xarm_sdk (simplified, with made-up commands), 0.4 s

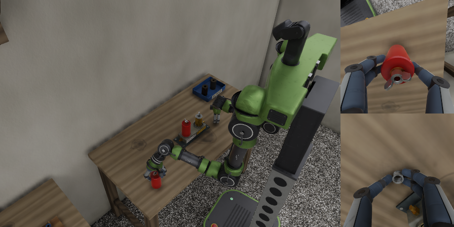R 440 -283 841, 0 1 -100, -57 82 1, 20, tips 0 -19 145, 12 18 147, -12 18 147. L 467 358 907, 0 0 -100, 50 87 0, 49, tips 0 35 145, 12 -32 146, -12 -31 146. Base. Camera -148 1029 2304, 42 -57 -70, -81 -58 -2
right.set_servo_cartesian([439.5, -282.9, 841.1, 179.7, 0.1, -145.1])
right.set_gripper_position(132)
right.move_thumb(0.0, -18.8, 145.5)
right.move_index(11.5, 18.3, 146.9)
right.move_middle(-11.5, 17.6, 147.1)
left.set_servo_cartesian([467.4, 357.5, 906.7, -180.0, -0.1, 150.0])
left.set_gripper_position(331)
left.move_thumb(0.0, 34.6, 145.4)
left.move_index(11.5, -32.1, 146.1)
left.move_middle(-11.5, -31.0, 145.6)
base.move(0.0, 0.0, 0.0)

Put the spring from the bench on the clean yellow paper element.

right.set_servo_cartesian([439.7, -283.2, 839.0, 179.7, 0.1, -145.1])
right.set_gripper_position(7)
right.move_thumb(0.0, -11.5, 143.0)
right.move_index(11.5, 11.9, 144.9)
right.move_middle(-11.5, 11.0, 145.1)
left.set_servo_cartesian([467.1, 357.6, 907.4, -180.0, -0.1, 150.0])
left.set_gripper_position(231)
left.move_thumb(0.0, 12.8, 140.4)
left.move_index(11.5, -16.9, 143.0)
left.move_middle(-11.5, -12.8, 140.6)
base.move(0.0, -0.2, 0.0)
